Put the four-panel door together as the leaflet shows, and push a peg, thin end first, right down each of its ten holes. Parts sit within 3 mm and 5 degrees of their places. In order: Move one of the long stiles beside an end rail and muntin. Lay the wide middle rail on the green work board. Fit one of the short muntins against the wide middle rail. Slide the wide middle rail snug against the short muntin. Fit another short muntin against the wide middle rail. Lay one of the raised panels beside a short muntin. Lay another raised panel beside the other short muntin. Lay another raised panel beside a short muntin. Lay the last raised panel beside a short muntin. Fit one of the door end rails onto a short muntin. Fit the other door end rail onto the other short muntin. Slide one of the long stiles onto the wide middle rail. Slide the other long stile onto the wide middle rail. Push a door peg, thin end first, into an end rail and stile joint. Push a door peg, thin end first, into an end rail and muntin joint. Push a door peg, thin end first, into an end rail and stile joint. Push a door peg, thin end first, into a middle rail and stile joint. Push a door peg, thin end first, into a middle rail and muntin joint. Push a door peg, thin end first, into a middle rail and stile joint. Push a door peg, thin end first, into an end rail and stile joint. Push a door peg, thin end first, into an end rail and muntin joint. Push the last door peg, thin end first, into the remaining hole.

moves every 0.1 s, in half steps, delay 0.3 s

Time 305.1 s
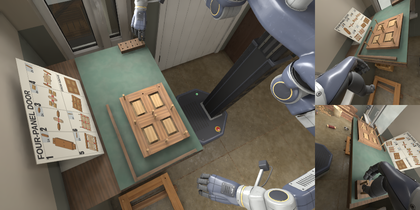C567 R497684433500600500491500400014t515532624i524562625m506560625r490540566l479539559e568633486 L566671244500600500594500465045t514483625i521422626m504423626r487422622l472420609e664623253

Ri500496500m500495499
Rt500502500i500496500m500497500
Rt500503499i499499500m500500499
Rt500504498i499499499m500500499r500501498l500500498
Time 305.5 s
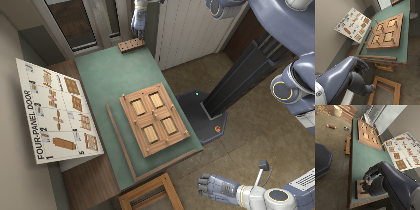C567 R497684433500600500491500400004t515537624i524557625m506554625r490540566l479539559e568633486 L566671244500600500594500465045t514483625i521422626m504423626r487422622l472420609e664623253

Rt500506498i499498499m500498499r500500497
R501486502t500505499i500497499l500500497
R501462502r500500497e495476504
R502448483500502500500i499496499l500501498
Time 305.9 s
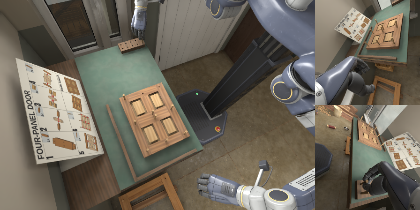C567 R497684433500600500491500400001t515538624i524556626m506552625r490540565l479539559e568633486 L566671244500600500594500465045t514483625i521422626m504423626r487422622l472420609e664623253

R504450453500504500500
R503460426500508500500
R502472406500510500500e463478491
R503480398500510500500e454476488
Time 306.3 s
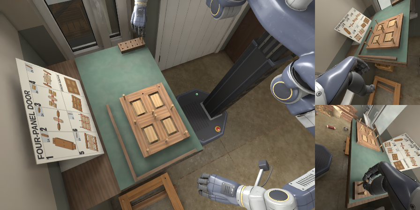C567 R497678431500600500490500401000t515539624i524556626m506551625r491540562l479540556e567629487 L566671244500600500594500465045t514483625i521422626m504423626r487422622l472420609e664623253

R505486397500512500500e447478481
R505492397498512501500e442478475
R505496394498512501500
R505498394498512501500t502504499m500500501r499501499
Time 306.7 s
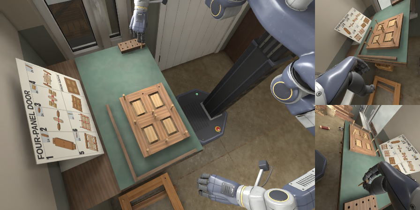C567 R498671412500600501483501401000t515539624i524556626m506551625r491540561l478540555e559624485 L566671244500600500594500465045t514483625i521422626m504423626r487422622l472420609e664623253

R503500395498512501500e427480450
R505502397498512501500e427472443
R505506397498512501500e428474435
R505510397500512500500e429482426
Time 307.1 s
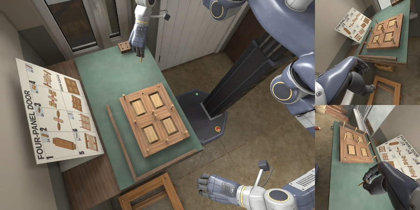C567 R498670388500600501474501403000t515539624i524556626m506551625r490541561l478540555e545620478 L566671244500600500594500465045t514483625i521422626m504423626r487422622l472420609e664623253

R503512398500512500500e431484414
R502514409498510501500e445492421
R502516432498508501500e462500436
R502514460
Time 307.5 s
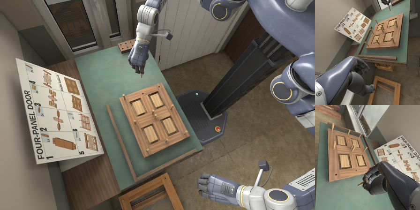C567 R499671364500600501466501406000t515539624i524556626m506551625r490541561l478540555e528614464 L566671244500600500594500465045t514483625i521422626m504423626r487422622l472420609e664623253

R502506486498502501500
R500500500
hold
hold
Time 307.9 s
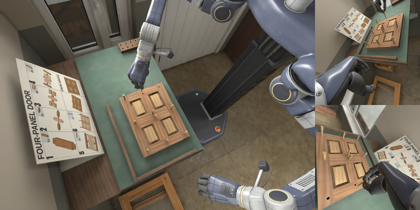C567 R499675348501600501461501408000t515539624i524556626m506551625r490541561l478540555e519613450 L566671243500600500594500465045t514483625i521422626m504423626r487422622l472420609e664623253

hold
hold
R501498504
hold
R501498504
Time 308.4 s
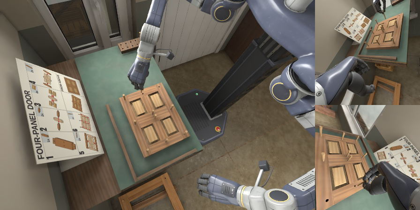C567 R499675348500600500460500408000t515539624i524556626m506551625r490541561l478540555e519613449 L566671244500600500594500465045t514483625i521422626m504423626r487422622l472420609e664623253

hold
hold
Rt501503499l501499500
Ri500498499
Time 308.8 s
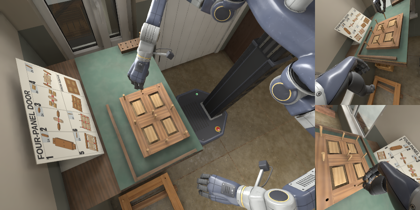C567 R499675348500600500460500408000t515539624i524556626m506551625r490541561l478540555e519613450 L566671244500600500594500465045t514483625i521422626m504423626r487422622l472420609e664623253

hold
hold
Ri499497499l501499500
hold
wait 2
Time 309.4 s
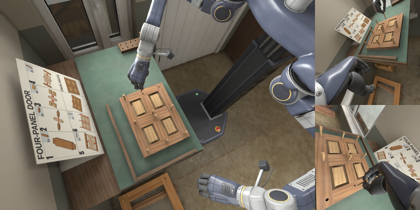C567 R499675348500600500460500408000t515539624i524556626m506551626r490541560l479540555e519613450 L566671244500600500594500465045t514483625i521422626m504423626r487422622l472420609e664623253

hold
R508504501
R514510499
R512512498
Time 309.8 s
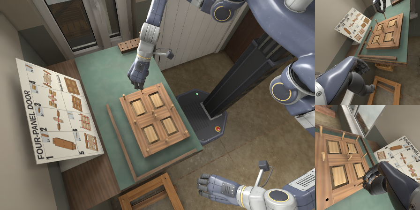C567 R499675348500600500460500408000t515539624i524556626m506551626r490541560l479539555e519613450 L566671244500600500594500465045t514483625i521422626m504423626r487422622l472420609e664623253

R506512501
R501512502
R500516503
R499522506495500497500
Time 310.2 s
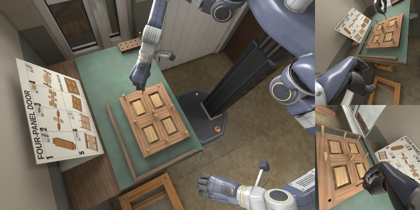C567 R500677348500600500460500408000t515539624i524556626m506551626r490541560l479539555e519614450 L566671244500600500594500465045t514483625i521422626m504423626r487422622l472420609e664623253

R499526508491500495500
R499524508493500498500
R501516504
R501508502
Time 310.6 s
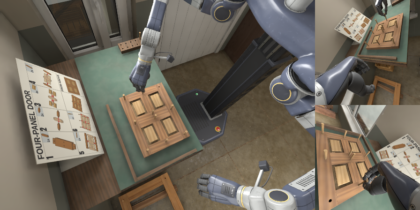C567 R500682348502600498460499408000t515539624i524556626m506551626r490541560l479539555e519617450 L566671243500600500594500465045t514483625i521422626m504423626r487422622l472420609e664623253

hold
hold
hold
Rt501502499i499498499l500499500
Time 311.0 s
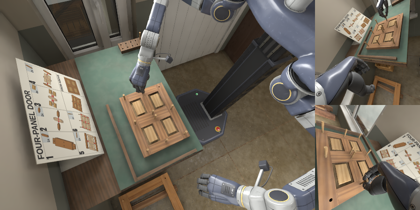C567 R500685349502600496460497408000t515539624i524556626m506551626r490541560l479539555e520621452 L566671244500600500594500465045t514483625i521422626m504423626r487422622l472420609e664623253

Rt500501500i500499500l500499500
Rt500499500i500501500m500501500l500501500
Rt500498500i500502500m500503500l500501500
Rt500496500i500504500m500504500
Rt500495500i500504500m500505500
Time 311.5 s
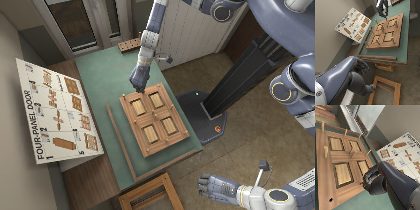C567 R500685349502600496460497408000t515539624i524557626m506551625r490541560l479538555e520621452 L566671244500600500594500465045t514483625i521422626m504423626r487422622l472420609e664623253

Rt500492500i500507500m500512500r500500502l501500502
Ri500505500l500500503
Ri500503500r500500503
Rl501500502
